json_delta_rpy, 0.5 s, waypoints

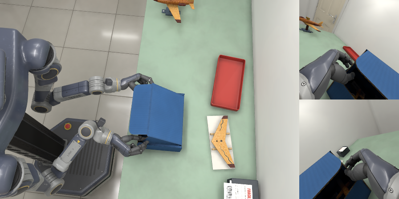R 486 -9 131, 87 38 -30, 44 -89 12, 0, tips 15 37 124, 24 54 126, 6 51 124, -10 43 55, -22 42 51. L 486 221 128, 86 -40 -31, -45 -88 -13, 22, tips 15 -28 124, 24 -65 125, 6 -65 125, -10 -40 66, -21 -39 60. Base. Camera 532 -238 1224, -4 36 -93, 99 10 0

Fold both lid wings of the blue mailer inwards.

{"right": {"position": {"x": -0.5, "y": 1.1, "z": -1.4}, "rotation": {"roll": -0.2, "pitch": 0.4, "yaw": 0.5}, "thumb": {"thumb_x": -1.0, "thumb_y": 22.2, "thumb_z": -9.8}, "index": {"index_x": -3.6, "index_y": -13.6, "index_z": -5.8}, "middle": {"middle_x": 0.0, "middle_y": -4.0, "middle_z": -2.0}, "ring": {"ring_x": -0.1, "ring_y": 0.3, "ring_z": -0.2}, "little": {"little_x": 0.4, "little_y": 0.0, "little_z": 0.0}}, "left": {"position": {"x": -33.8, "y": 19.9, "z": 18.3}, "rotation": {"roll": 3.6, "pitch": 2.3, "yaw": -1.7}, "grip": 0.43, "thumb": {"thumb_x": 0.0, "thumb_y": 13.0, "thumb_z": 0.0}, "index": {"index_x": 0.0, "index_y": -13.0, "index_z": 0.0}, "middle": {"middle_x": 0.0, "middle_y": -13.0, "middle_z": 0.0}, "ring": {"ring_x": 0.0, "ring_y": 0.1, "ring_z": -0.1}, "little": {"little_x": 0.6, "little_y": -0.1, "little_z": -0.7}}}
